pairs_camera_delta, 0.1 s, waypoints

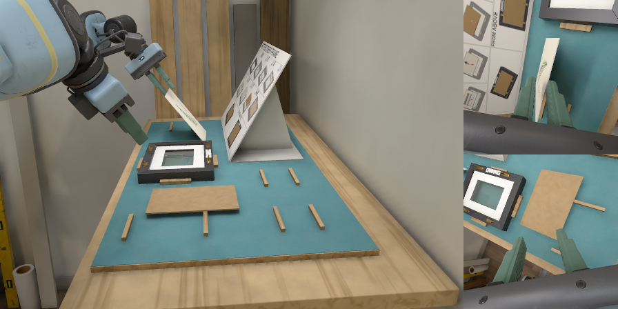R -170 -41 691, 35 60 72, 62 43 -66, 42. L -188 -193 1172, 60 77 18, -80 58 18, 16. Base. Camera 384, -2 -94 -34

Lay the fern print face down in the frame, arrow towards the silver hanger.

R: position x=+1 y=+0 z=+1 rotation rx=+0.2 ry=-0.1 rz=+0.0 grip=+1 | L: position x=+48 y=-22 z=-4 rotation rx=+5.1 ry=-8.0 rz=+10.9 | base forward=+0 left=+0 turn_left=+0.0
